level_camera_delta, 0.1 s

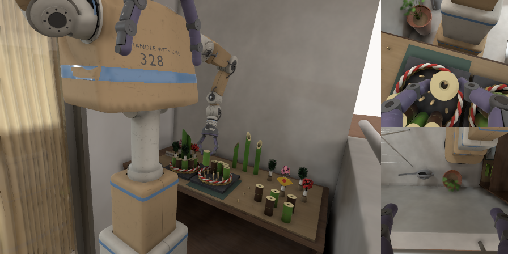R -34 -36 310, 0 100 0, 59 0 81, 126, tips 0 -74 146, 0 74 147. L 107 381 1038, -13 88 -45, -96 0 29, 29, tips 0 23 146, 0 -23 146. Base. Camera 560, 1 23 97, 100 -5 0

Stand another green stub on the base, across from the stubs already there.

R500500500 L500508499500500499486t500492498i500512496 B500500500
